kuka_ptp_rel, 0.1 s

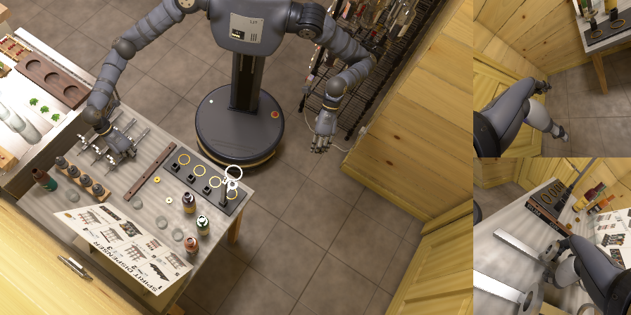R joints 39 48 -32 64 90 -76 -73, 563 -381 15, 0 0 -100, 39 92 0, 31, tips 15 24 124, 24 69 125, 7 70 125, -9 40 66, -21 39 59. L joints -14 52 20 138 47 -85 27, 394 347 145, 0 0 -100, -100 0 0, 96, tips 15 12 123, 21 -106 124, 4 -106 125, -13 -107 122, -28 -104 102. Torso joints 678. Base. Camera 1155 137 1463, -42 -5 -91, -21 98 4

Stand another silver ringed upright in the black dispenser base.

R: GRIP(29.3)
R: SET_thumb({thumb_x 0.0, thumb_y 2.0, thumb_z 0.0})
R: SET_index({index_x 0.0, index_y -2.0, index_z 0.0})
R: SET_middle({middle_x 0.0, middle_y -1.9, middle_z 0.0})
